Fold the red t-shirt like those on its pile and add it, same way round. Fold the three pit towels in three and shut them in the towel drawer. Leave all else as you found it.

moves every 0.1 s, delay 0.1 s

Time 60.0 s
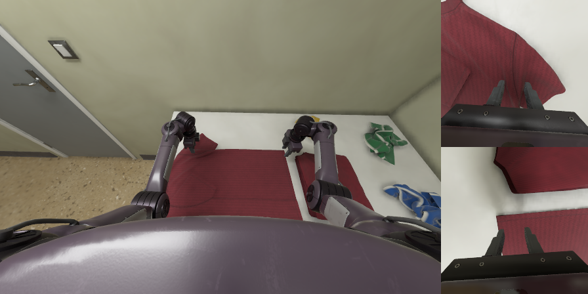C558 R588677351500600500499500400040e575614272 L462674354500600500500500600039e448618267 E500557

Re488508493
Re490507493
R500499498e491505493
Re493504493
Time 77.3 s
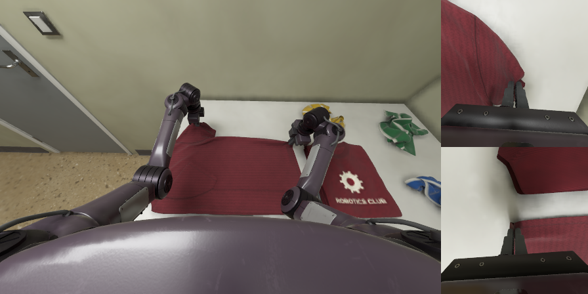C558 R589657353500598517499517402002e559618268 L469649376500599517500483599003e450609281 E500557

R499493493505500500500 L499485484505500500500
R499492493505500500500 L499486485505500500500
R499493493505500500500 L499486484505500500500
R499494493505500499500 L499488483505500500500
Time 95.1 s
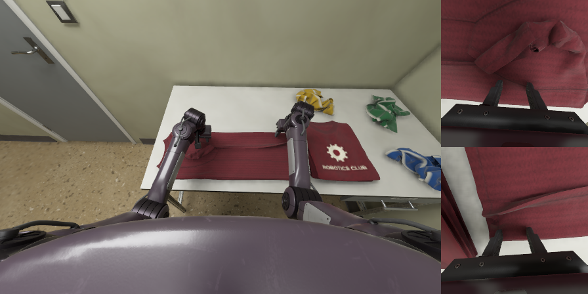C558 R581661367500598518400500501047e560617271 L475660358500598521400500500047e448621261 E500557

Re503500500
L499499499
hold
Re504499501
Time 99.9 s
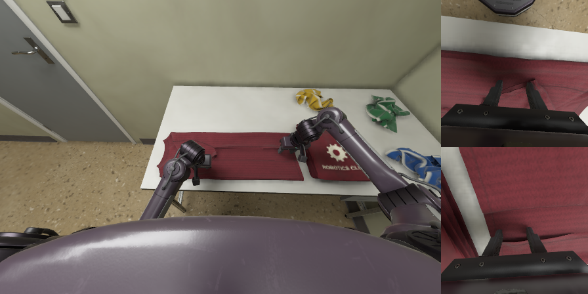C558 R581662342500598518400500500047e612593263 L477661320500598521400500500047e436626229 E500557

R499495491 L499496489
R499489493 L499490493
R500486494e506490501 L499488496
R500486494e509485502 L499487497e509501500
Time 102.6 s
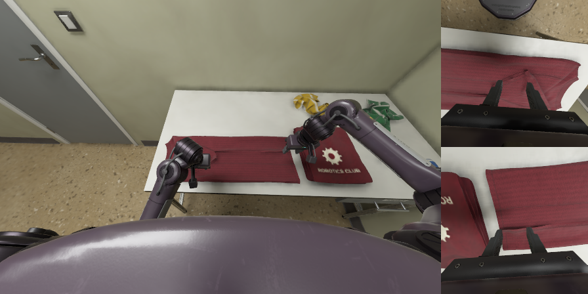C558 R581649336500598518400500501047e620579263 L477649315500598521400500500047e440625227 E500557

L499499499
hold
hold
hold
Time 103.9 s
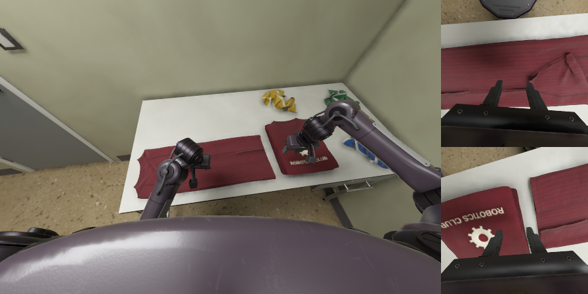C558 R581650335500598517400500501047e624580259 L477650315500598521400500500047e442626229 E500557

B516467429
B516469432
B514472439
L498499499 B512476448
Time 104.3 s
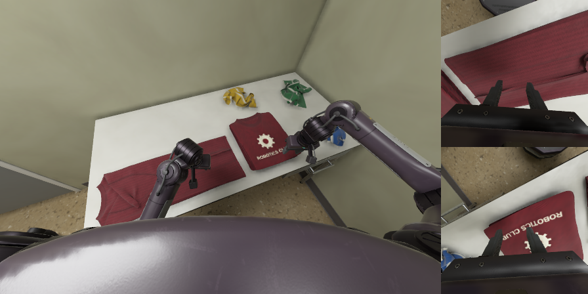C558 R580650335500598517400500501047e622580260 L477650315500598521400500501047e440626228 E500557

B510481460
B507488473
B503494487
hold
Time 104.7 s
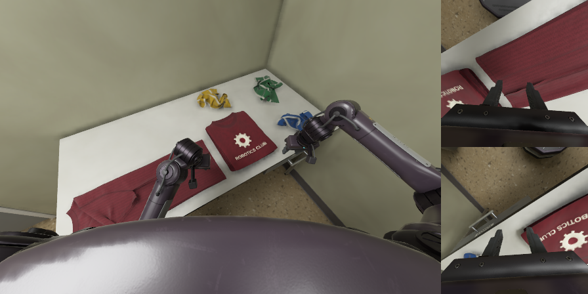C558 R580650335500598517400500500047e619580262 L476650315500598521400500500047e438626226 E500557

hold
hold
hold
hold
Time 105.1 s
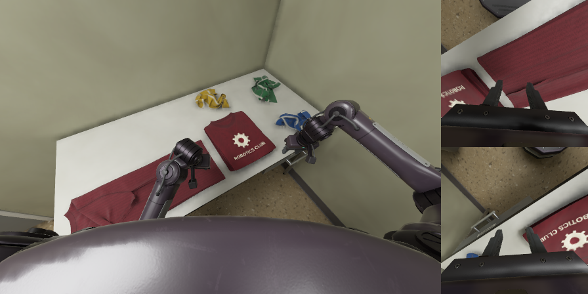C558 R581650336500598518400500500047e621580263 L477650315500598521400500500047e440626227 E500557

hold
hold
hold
R481500496499497500500e496499510 L498501507499497500500
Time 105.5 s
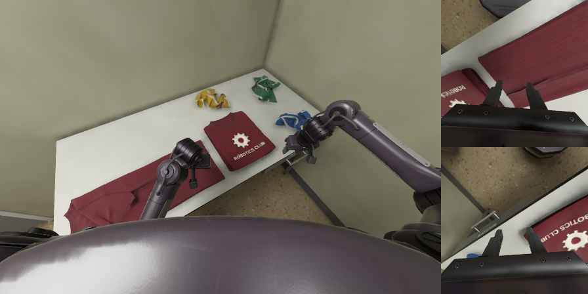C558 R581650335500598517400500501047e620580262 L477650315500598521400500500047e439626227 E500557

R464502494498493500500e492497520 L499502515498495500500
R458502494498492499500e490496524 L498502519498494500500
R457502493498492499500e488496525 L498502518498494499500
R458501492498492499500e486496526 L498502517498494499500
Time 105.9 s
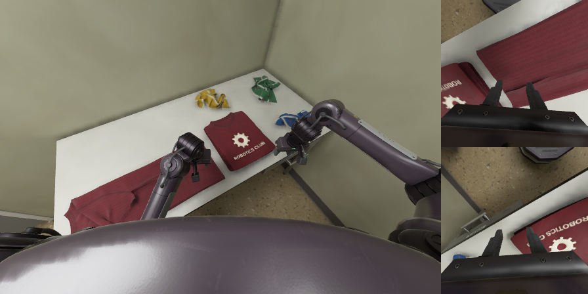C558 R566651333499599515400500491047e616578272 L476651322499598518400500493047e443626234 E500557

R459501492498492500500e484496526 L498502516498494500500
R459502492498493500500e481496527 L498502517498493500500
R458502493498493500500e478497527 L498502518499493500500
R458502493498492500500e476496527 L498502518499494500500
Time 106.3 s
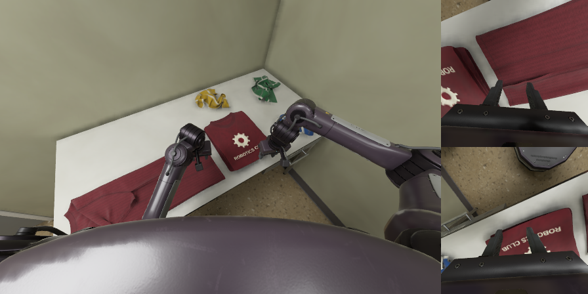C558 R548652330498599512402501480047e608577283 L476652330497599514401500483047e445626243 E500557

R458502492498492499497e474493528 L498502517498494500497
R458501492498492499500e472490528 L498502517498494500497
R458501493498492500500e470488527 L498502517498494500500
R459502493498493500500e469487525 L498502517498494499500
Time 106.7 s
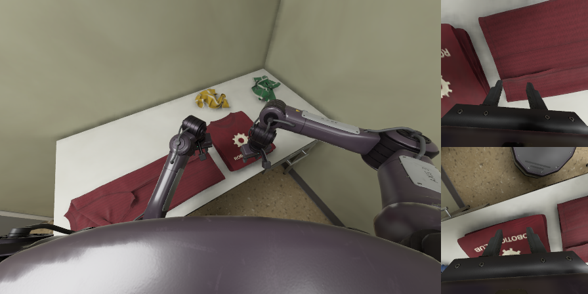C558 R530653327498600508405501467044e596573295 L475654338496599511404499474044e448624251 E500557

R459502492498493500500e465486524 L499502517498494499500
R461505491498493500500e464486521 L498505519498493500500
R463509490498493499497e462488518 L495509522498492499497
R467515489498494499500e461490515 L492515526498492498500
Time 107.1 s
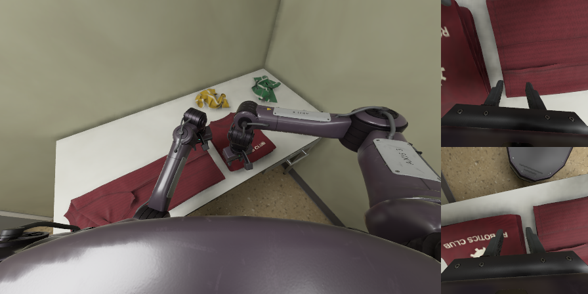C558 R513656323498600505410500457041e580567304 L475656346496600507407498464041e450621260 E500557

R470520488498495499500e464499510 L491520528497491498500
R472522487498495499500e466510505 L490522529497491497500
R474521487497495499500e468513502 L491521528497492497500
R484513492 L495513517498495498500
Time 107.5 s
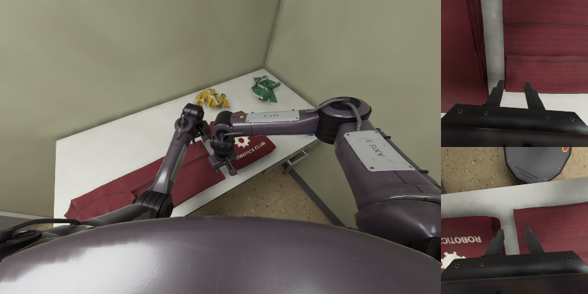C558 R499665318500600501413500450041e565569307 L471665359499600501412500452041e452615271 E500557

R495504496 L498503505500498500500
hold
L501498498501500500500
hold
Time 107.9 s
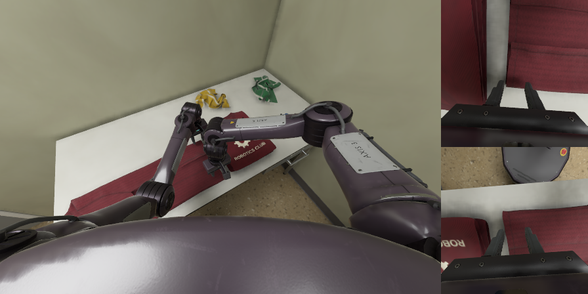C558 R497667317500600500414500449041e563570307 L470667362500600500414500449041e452615273 E500557

hold
hold
hold
R501500499
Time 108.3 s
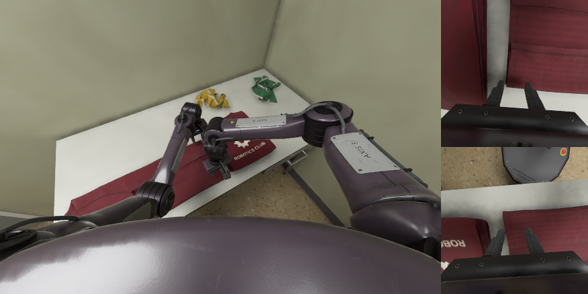C558 R497667317500600500414500449041e564570307 L470667362500600500414500449041e452615273 E500557

hold
hold
R501499500
hold
R501501498500500500497 L500501498500500500497
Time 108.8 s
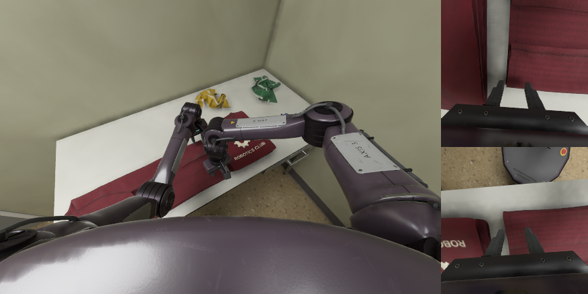C558 R497667317500600500414500449041e564570307 L470667362500600500414500449041e452615273 E500557

R503504496 L500504497
R504507494500500500496 L500507497
R505507494 L500508497
R505507495 L500508497
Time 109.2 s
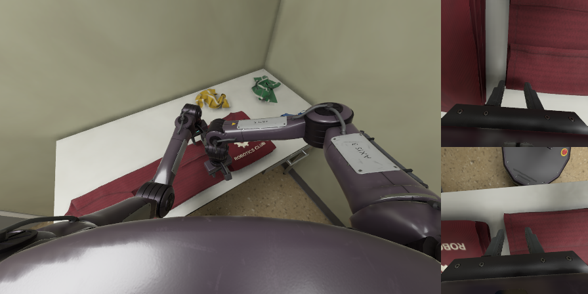C558 R498670316500600500414500449037e565571306 L470670362500600500414500449038e452615272 E500557

R504507496 L500507497
R502508496 L500507497
R501509498 L500508498500500500497
R500507499 L500507499
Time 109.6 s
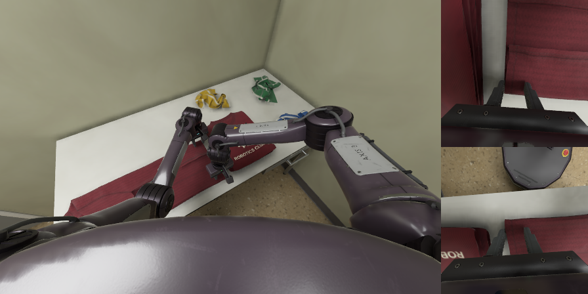C558 R500673315500600500414500449037e565573306 L470673361500600500414500449038e452615272 E500557

hold
R500500499501499500497
R500499499501499500509
R501499499500500500500
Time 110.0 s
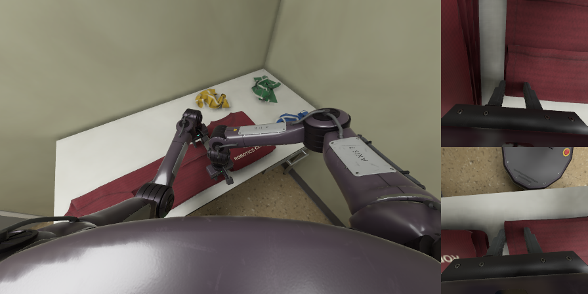C558 R500675315500600500414500448037e565574305 L470675361500600500414500449035e452615272 E500557

hold
hold
hold
hold
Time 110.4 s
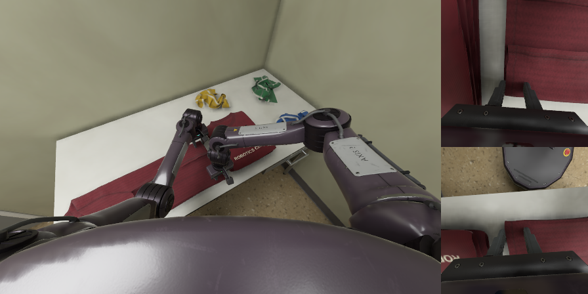C558 R500675315500600500414500448036e565574305 L470675361500600500414500449035e452615272 E500557

hold
hold
hold
R500499498 L501499499
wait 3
R500500499 L500500499
R500501499 L500502499
L500503499
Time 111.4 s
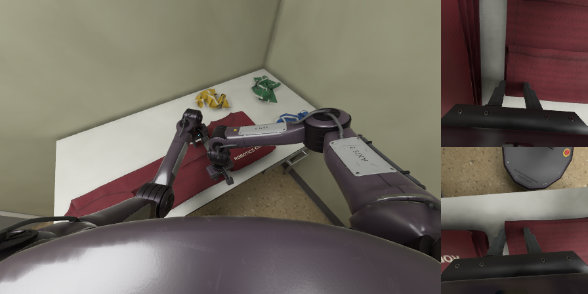C558 R500675314500600500414500448036e565574305 L470675361500600500414500449035e452615272 E500557

L500503498
R500501500 L500504498
L500504498
R500501499
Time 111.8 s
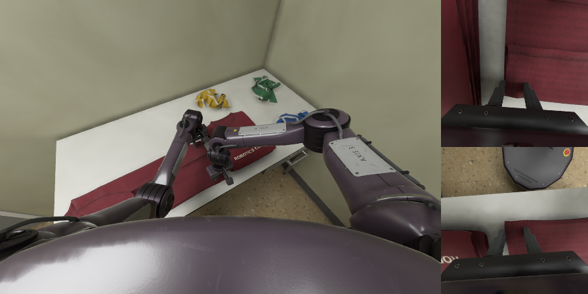C558 R500676315500600500414500448036e565574306 L470676361500600500414500449035e452615272 E500557

R500501499 L500504498
R500501499500500500492 L500504498500500500493
R500501500
hold
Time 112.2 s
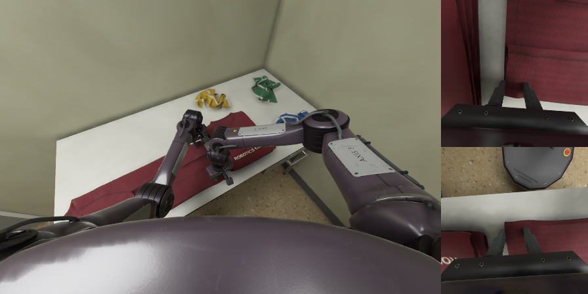C558 R499676315500600500414500448036e565574306 L470676361500600501414500449035e452615272 E500557

R501501499500500500504 L500503498499500500504
R501501499
L500504498
hold
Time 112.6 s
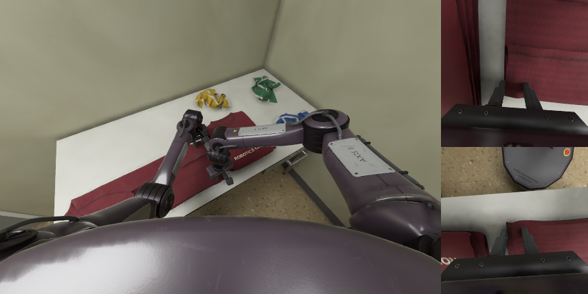C558 R500676315500600500414500448030e565575306 L470676361500600500414500449035e452615272 E500557

L500503498
hold
R500502499
R501501499500500500493 L500503498500500500492
R501501499
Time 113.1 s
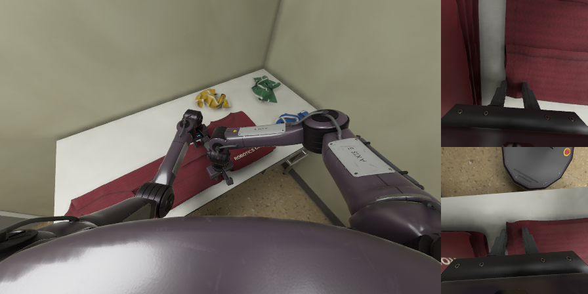C558 R500676315500600500414500448030e565575306 L470676362500600500414500449029e452615272 E500557

L499503498500500500504
hold
hold
L500504498
R501501500500500499494 L500504498499500501493
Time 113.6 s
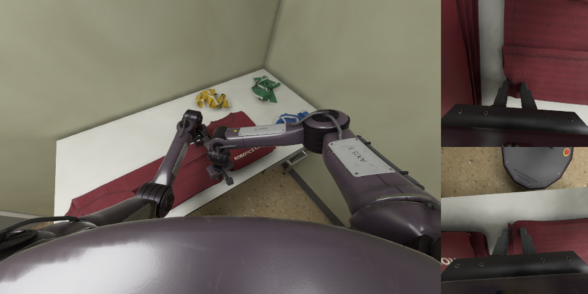C558 R499676315500600500414500448023e565575306 L470676362500600501414501449024e452615272 E500557

hold
R501502500 L500503498500500500493
hold
L500504498
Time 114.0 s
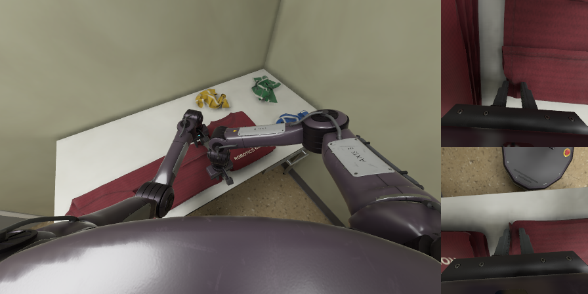C558 R499676315500600500414500448018e565575306 L470676362500600501414500449022e452615273 E500557

hold
R501502500500500500493 L499503497499500500493
hold
R501502500501501500493
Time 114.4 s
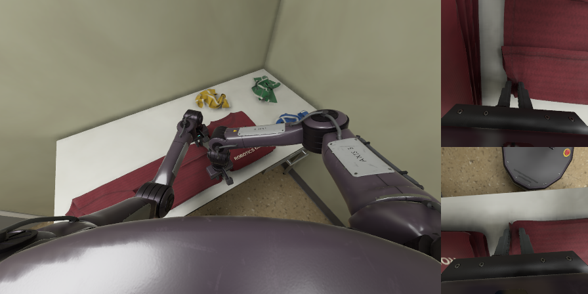C558 R499676315500600500415500448018e565575306 L470676362500600500414500449012e452615273 E500557

hold
R500500499500500500500 L500499499500500500500
hold
hold
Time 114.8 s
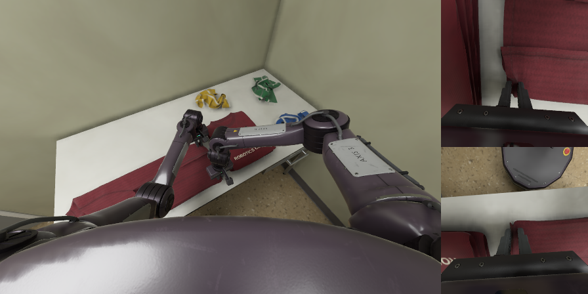C558 R499676315499600500414499448012e565575305 L470676362500600500414500449011e452615272 E500557

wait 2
R500500499500500500494 L500500499500500500494
R500500499500500500494 L500501499500500500494
R500500499500500500494 L500500499500500500494
hold
